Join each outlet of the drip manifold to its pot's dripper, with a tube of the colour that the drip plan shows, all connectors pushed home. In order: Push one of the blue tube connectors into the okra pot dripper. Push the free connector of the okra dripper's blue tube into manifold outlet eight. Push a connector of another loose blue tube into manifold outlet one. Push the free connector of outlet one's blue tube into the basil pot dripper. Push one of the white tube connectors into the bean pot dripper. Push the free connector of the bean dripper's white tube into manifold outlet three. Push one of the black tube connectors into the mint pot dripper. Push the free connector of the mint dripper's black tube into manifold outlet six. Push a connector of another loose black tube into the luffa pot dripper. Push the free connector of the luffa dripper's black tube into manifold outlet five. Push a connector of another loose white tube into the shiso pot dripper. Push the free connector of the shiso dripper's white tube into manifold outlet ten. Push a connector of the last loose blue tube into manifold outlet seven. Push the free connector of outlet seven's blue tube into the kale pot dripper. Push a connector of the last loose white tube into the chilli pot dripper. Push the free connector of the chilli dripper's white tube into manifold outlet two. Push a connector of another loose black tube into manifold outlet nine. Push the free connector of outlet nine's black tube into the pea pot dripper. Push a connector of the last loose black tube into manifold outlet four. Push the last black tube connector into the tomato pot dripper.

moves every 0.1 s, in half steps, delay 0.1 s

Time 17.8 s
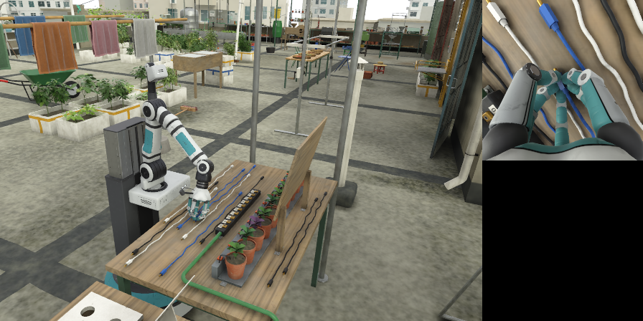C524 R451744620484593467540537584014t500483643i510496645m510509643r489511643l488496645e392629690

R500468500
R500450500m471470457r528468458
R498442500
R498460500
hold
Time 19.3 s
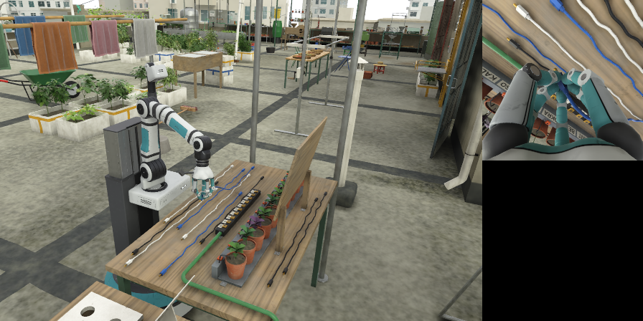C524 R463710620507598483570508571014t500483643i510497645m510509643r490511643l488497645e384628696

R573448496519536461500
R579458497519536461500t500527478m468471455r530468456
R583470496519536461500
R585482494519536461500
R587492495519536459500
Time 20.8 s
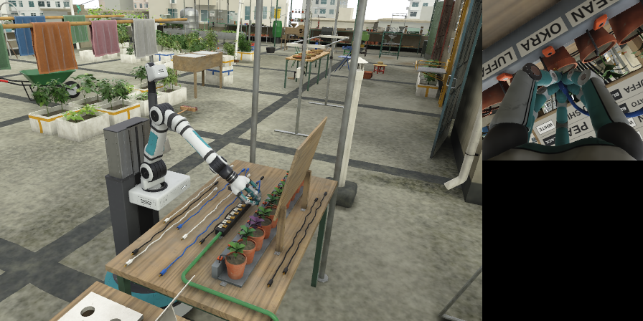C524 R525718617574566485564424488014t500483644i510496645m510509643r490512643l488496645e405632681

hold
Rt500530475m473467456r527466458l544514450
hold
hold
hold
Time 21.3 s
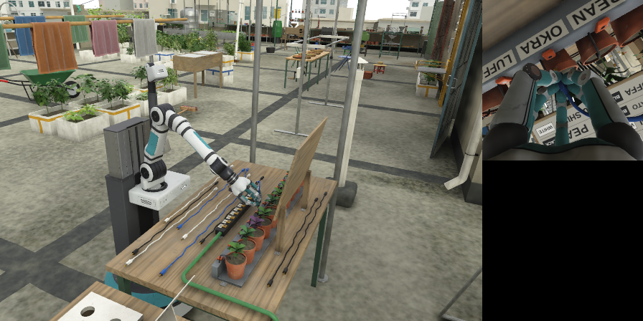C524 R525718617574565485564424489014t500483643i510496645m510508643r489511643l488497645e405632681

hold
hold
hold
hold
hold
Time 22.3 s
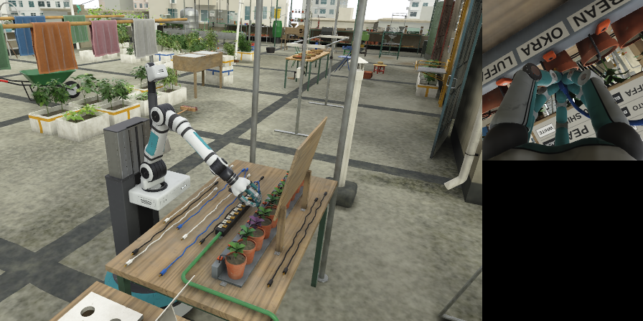C524 R525720618574565485564424489014t500483643i510496645m510508643r489511643l488497645e405632680

R498516502
R498514500
R498514500
R500514500
R502518498
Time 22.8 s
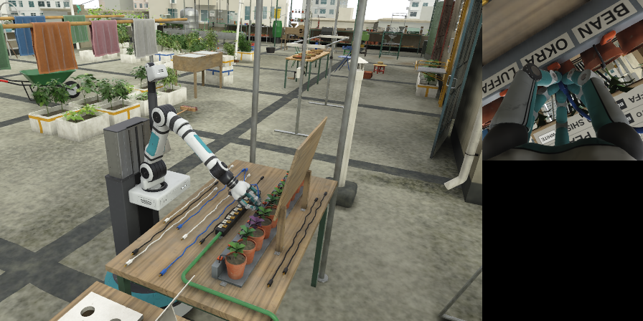C524 R525724618574566485565425488014t500484643i510497644m510508643r489511643l488497645e407633679

R502516498
R504512499
hold
hold
R504514499
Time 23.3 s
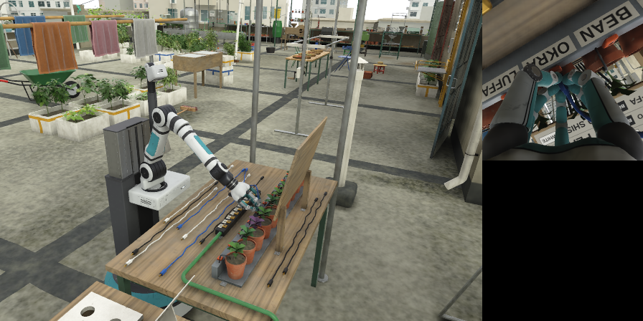C524 R525725618574566485565425488013t500485643i510498644m510509643r489511643l488498644e407633679

R506522499
R508528500i457513451r528467457l545511451
R511532498
R513538499
R513536497
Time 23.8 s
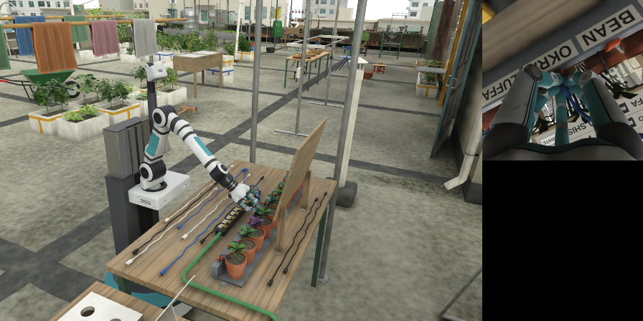C524 R525727618574565485564424488013t500487641i510499644m511509644r489511643l488500644e409634678

R513538497
hold
R515536497
Rt500525478i457511452l545508452
R513534497
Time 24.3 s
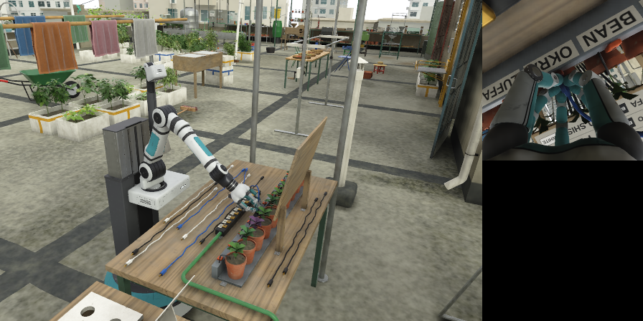C524 R525727618574565484564424489013t500488641i510500643m510510644r489512644l488500643e409634678

R506522499
R498510500t500520485i464509467m477472469r523471470l537507467
R496508499t500507495i485504491m491489492r509489492l515503491
R498508500502500500500t500500499i500501500m499500500r501500500l500501500
Rt500500499i500501500m500501500r500501500l500501500
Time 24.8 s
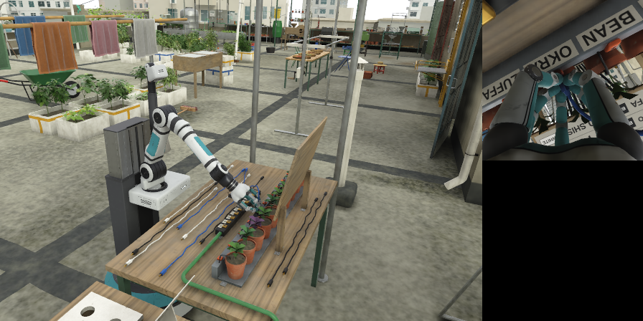C524 R525727618574565485564424489014t500487642i511499644m511510644r489512644l488500644e408633679

Rt500499500i500500499l499500500
Ri500500499m499499499r500499499
Rt500497500i501500499m499499498r499499499l499499499
hold
Rt500497501l499499500
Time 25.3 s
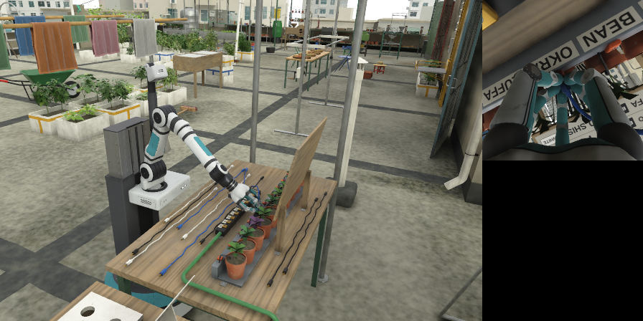C524 R524727618574565484564424488018t500487640i513499644m513513645r488515644l486500644e408633679

R500506500r498499500
Rt500497502m498499499
R500498500
R500490500t500496502
R498480498t500496502m498498499
R498474500t500498501r499499500l501501500
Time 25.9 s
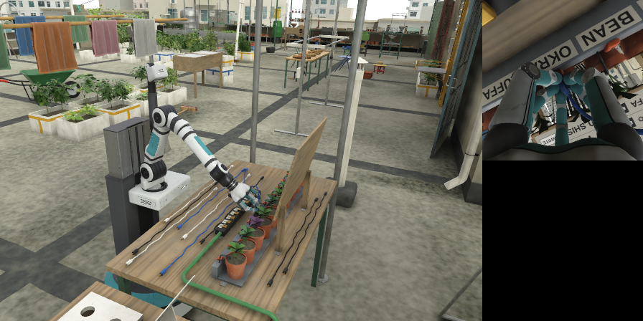C524 R525727618574566485565425488020t500484641i513498644m513513644r487514644l485499644e407633679

R498480500t500502500m498498499
Rt500503500m499499499r501500500l500501500
Rt500499502i505498501m501504501r500503501l495497501
Rt500492505i504496503m500504503r500505503l499496502
Rm499502503r502501503l502497502
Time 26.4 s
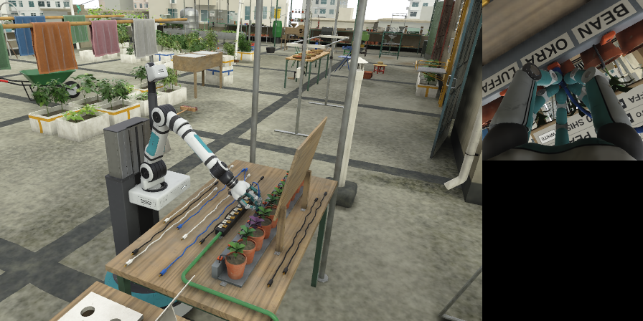C524 R525724618574566485565425488020t500484643i515497644m511513644r487515644l483498645e406633680

Ri503497502r502500502l503498501
Rm498497500r503497500l504501500
Rm497496500r504495500l505501500
Rm497496500
Rm497496500r503496500l499500500
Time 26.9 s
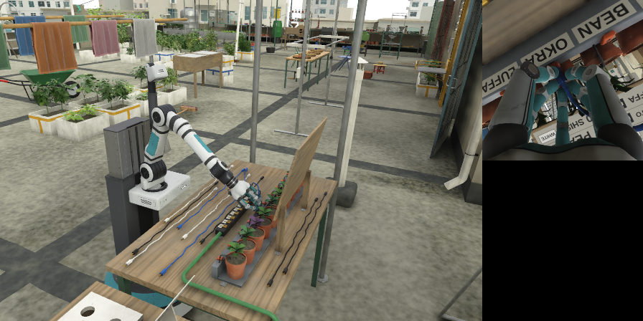C524 R525723618574566485565425488021t500476647i519494647m509512647r490513647l487496647e406633680

Rm498498500r504495499l499500499
Rm500500499r504495499
Rt500501500i499500500m499498499r501498499l501501499
Rt500516492i479507487m486481485r513482485l522507486
Rt500530480i462512468m476467465r523469464l538512466
Rt500536470i456514452m471462446r528462446l546515447
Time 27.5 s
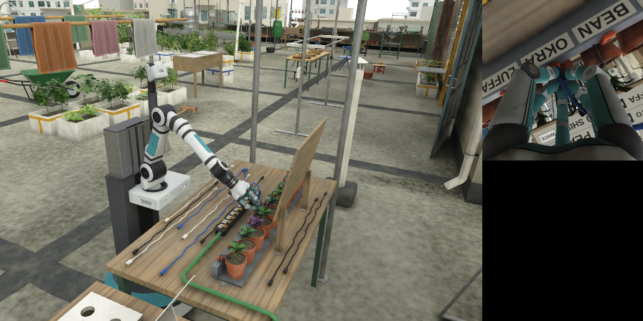C524 R525724618574566485565425488011t500482645i513496644m508509646r493508646l488496646e406633680

Rt500533473i460513456m471463447r527464448l544515449
Rt500530476i460512457
R502502502t500527478
R502510500
R504516501l544513450
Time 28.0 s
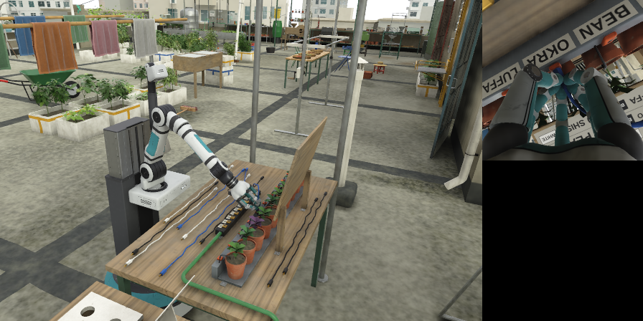C524 R524724618573567485566425488007t500487641i512498643m507509646r493507645l489497645e406633680

R506522501
R508528500
R510534500
R510536500
R512538501
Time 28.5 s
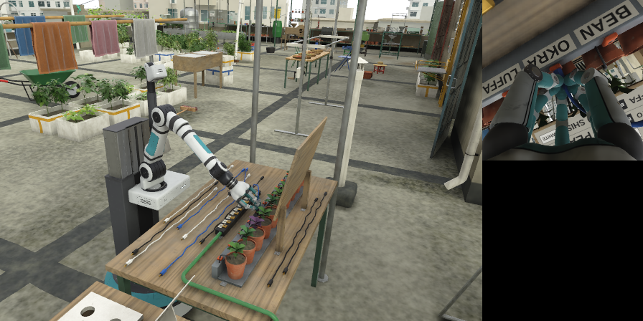C524 R524725618574565484564424488007t500489639i512499642m507510646r492508645l490499644e407633679

Rt500524481l544510451
hold
hold
hold
R508526500
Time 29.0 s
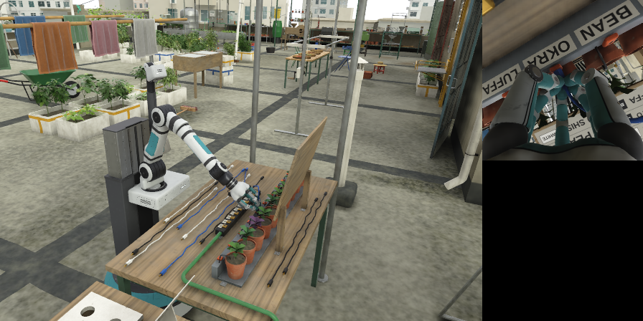C524 R524725618574565484564424488007t500490639i512500642m507511647r492509646l490500644e408633679

R504516499t500522482i461509459m472460446r528463449l543509452
R502512500t500515490i469507473m477468463r523471466l534507468
R502508500t500498501i492499494m493490488r507493490l509500491
R500506502t500485507i511493503m507509499r494511500l488494501
R500502502t500482508i514492504m509512500r492514501l484492502
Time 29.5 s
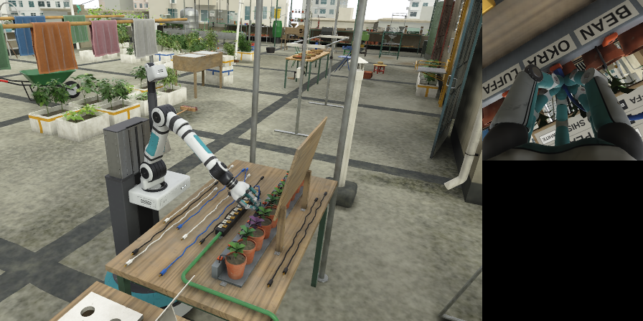C524 R524724618574566485565425488007t500490639i512499643m508511646r492508645l489499644e407633679

R491490504t500481508i516491505m510512501r491515502l483492503
R479472503t500492503i509496503m506508502r494510502l490496503
R466462507t500498501i503499501m502503501r498503501l497499501
R453458508t500502499i499501500m499500500
R443450510i499501500m499499500r501498500l502501500
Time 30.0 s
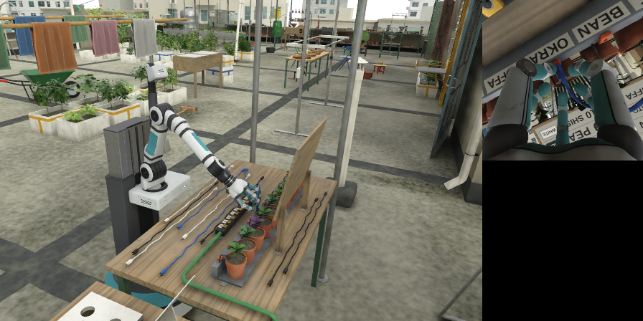C524 R519719619574566485565425488041t500471647i527491647m517523647r483523646l473491647e400630684

R436442512
R435442514t500501500
R440450511
R464470506
R487488501
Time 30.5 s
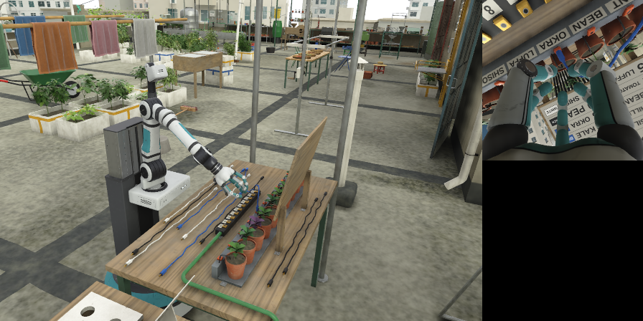C524 R504706622574566485564424488038t500473647i526492647m516522646r484522646l475492647e387628694

hold
hold
hold
hold
hold
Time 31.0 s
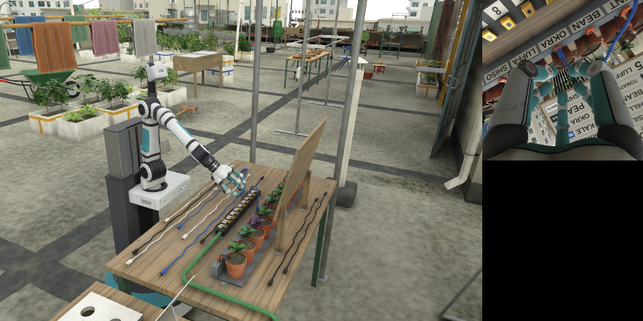C524 R503705622574566485565425488038t500474647i526492647m516522646r484522646l475492647e385628695

hold
hold
hold
R483476511499502496500t500498500i501500500m501501500r499501500l498499500
R470450522502506492500t500496500i503499500m502503500r498503500l496499500
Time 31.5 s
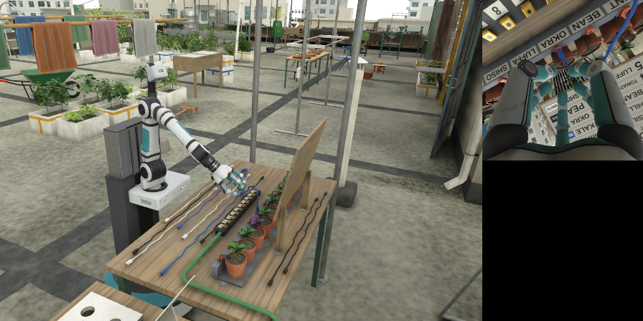C524 R503705622574566485565425488038t500473647i526492647m516522646r484522646l475492647e385628695

R477422530515516487500
R497408534530522484500
R523408546540520486500
R542416559541516489500
R551432577541510493500
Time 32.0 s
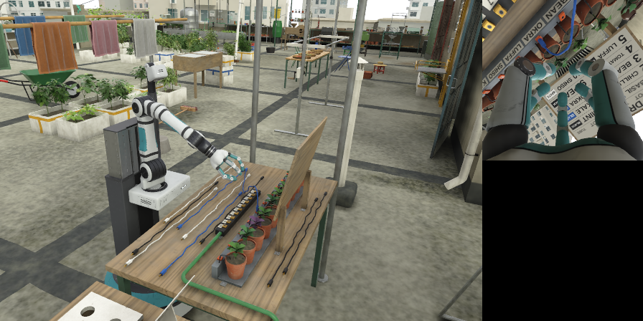C524 R503683633579560487552424462045t500470647i528491647m518525646r482524646l471491647e375629703

R547448590538506496500
R541462599537502500500
R536472606536500502500
R529482611534500505500
R520492613533500509500
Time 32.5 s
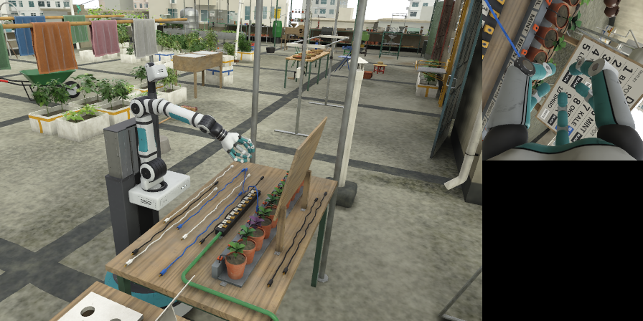C524 R514672657579561502549439438045t500470647i529491647m518525646r482524646l471491647e374629702

R511498615532500513500
R505506616529498515500
R497512614529500517500
R489516612529500519500
R482522611526502522500
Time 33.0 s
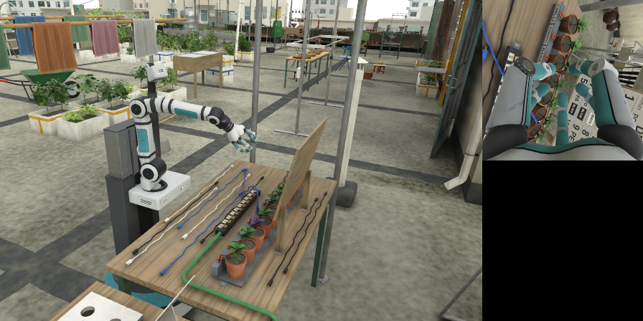C524 R516673692570569521555468423045t500470647i529491647m518525646r482524646l471491647e372629699

R474526609525504524500
R466530605523506526500
R461534602522506530500
R457540599519510533500
R459546593517514534500
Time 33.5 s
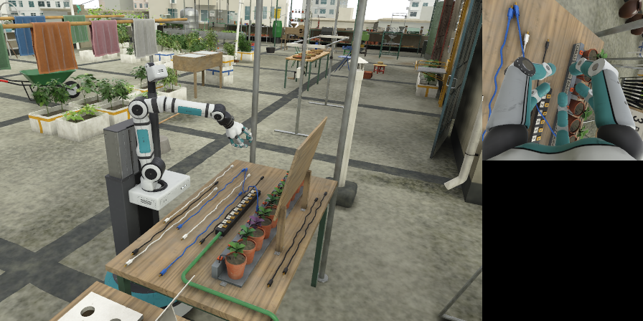C524 R509681719555577532555496416045t500470647i529491647m518525646r482524646l471491647e372629696

R483552593514518538500
R515560591511522541500
R532572587507526543500
R532580579501530541500
R528586570498534538500
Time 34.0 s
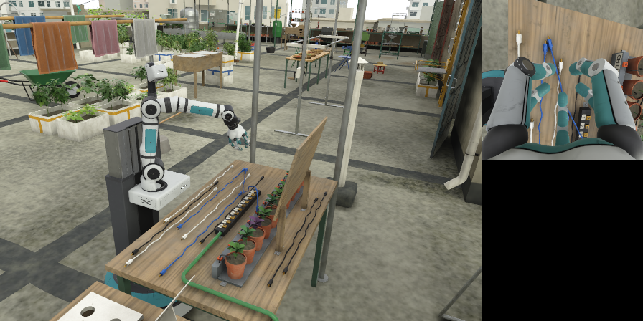C524 R507699747528590532531523408045t500470647i529491647m518525646r482525646l471491647e395629700

R524594559494538536500
R521600544493540533500
R518602531489536530500
R511590517491522523500
R505570507495508515500
